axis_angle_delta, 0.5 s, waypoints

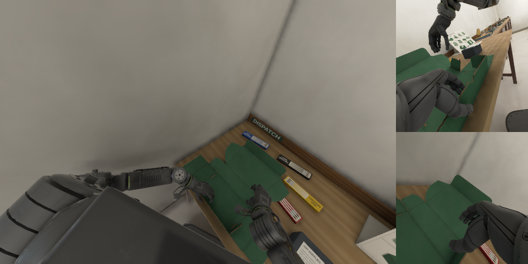R 359 -110 157, 23 16 -96, 96 -21 20, 46, tips 13 10 104, 18 69 106, 4 69 105, -10 69 102, -23 71 92. L 288 62 54, -21 -33 -92, -33 91 -25, 30, tips 13 -18 104, 18 -61 105, 3 -60 105, -10 -61 102, -23 -61 92. Base. Head 24 49. Camera 123 31 758, 59 26 -76, 40 -92 0

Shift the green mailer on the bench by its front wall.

right position: 0.0 0.0 0.0; gripper: 4.6; thumb: -0.1 -0.1 0.0; ring: 0.0 0.0 0.0; little: 0.0 0.1 0.0
left position: -0.2 0.7 1.6; rotation: 0.01 0.00 1.00 6.6; gripper: 3.1; thumb: 0.0 0.0 0.0; index: 0.0 0.0 0.0; middle: 0.0 0.0 0.0; ring: 0.0 0.0 0.0; little: 0.0 -0.1 0.0
base: 0.0 0.0 0.0
